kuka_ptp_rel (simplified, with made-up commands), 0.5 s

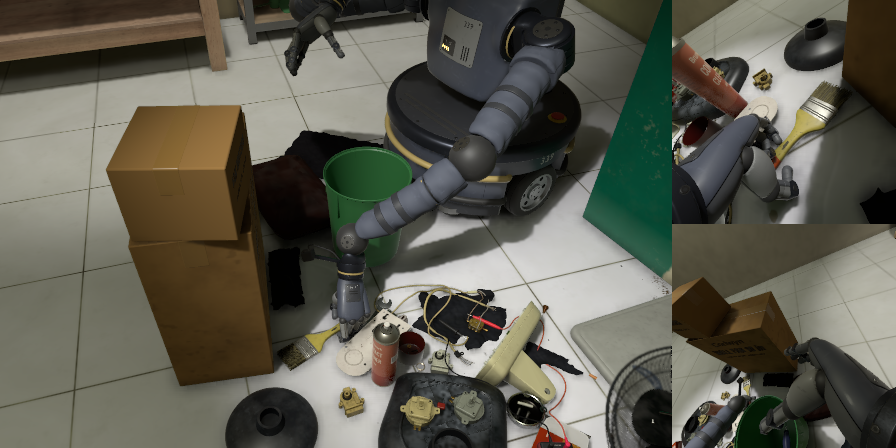R joints 69 46 -46 135 -125 90 -50, 486 -83 470, 29 77 -57, 83 -49 -25, 96, tips 15 -12 123, 21 106 124, 4 106 125, -13 107 122, -28 104 102. L joints 69 20 -116 47 57 -54 128, 669 281 -1, 16 -18 -97, -34 -93 12, 21, tips 17 -22 106, 17 -72 108, 6 -43 74, -10 -40 66, -22 -39 59. Torso joints 7. Camera 1091 969 1064, -39 -63 -67, -84 54 -2

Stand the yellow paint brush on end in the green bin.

R: PTP_REL {A1 -0.08, A2 0.03, A3 -0.05, A4 0.01, A5 -0.07, A6 -0.07, A7 0.00}
L: PTP_REL {A1 0.22, A2 1.05, A3 -0.33, A4 3.88, A5 -1.09, A6 -2.89, A7 5.34}
L: GRIP(21.0)
